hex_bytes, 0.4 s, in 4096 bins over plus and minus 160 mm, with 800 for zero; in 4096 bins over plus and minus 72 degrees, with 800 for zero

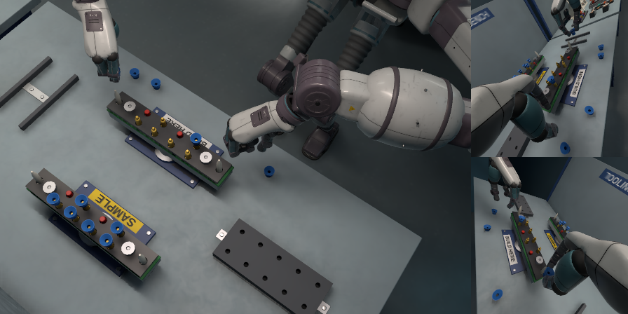R -264 894 675, -1 100 0, 10 0 -99, 6, tips 22 40 153, 24 77 154, 9 56 78. L 47 941 498, 0 100 -2, 98 1 21, 22, tips 21 -29 153, 22 -88 155, 9 -54 93. Base. Camera 1058, 2 89 45, 100 -2 0

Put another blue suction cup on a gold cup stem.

A45BC484E8007FD6F6FFF80080080080080080080080080071BA219DD7FE7FE74DD01800800800800800800800800800800800800
